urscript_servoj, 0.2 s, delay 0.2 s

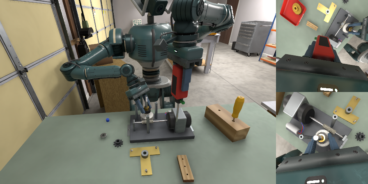R joints 69 47 -84 131 -128 68 42, 392 -69 110, 37 37 -85, 71 -70 0, 39. L joints 113 6 -101 55 -67 97 -28, 552 38 318, 1 0 -100, -97 -25 -1, 42. Torso joints 489. Base. Camera 956 -97 526, -87 -1 -49, 2 100 -6
servoj([1.1990, 0.8181, -1.4705, 2.2882, -2.2266, 1.1820, 0.7276]) # right
rq_move(165) # right
servoj([1.9716, 0.1108, -1.7546, 0.9519, -1.1744, 1.6892, -0.4854]) # left
rq_move(158) # left
set_torso([0.489])
set_base([0.000, 0.000, 0.0000])

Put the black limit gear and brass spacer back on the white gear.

servoj([1.2006, 0.8168, -1.4702, 2.2889, -2.2184, 1.1882, 0.7277]) # right
rq_move(135) # right
servoj([1.9747, 0.1108, -1.7532, 0.9517, -1.1732, 1.6919, -0.4850]) # left
rq_move(181) # left
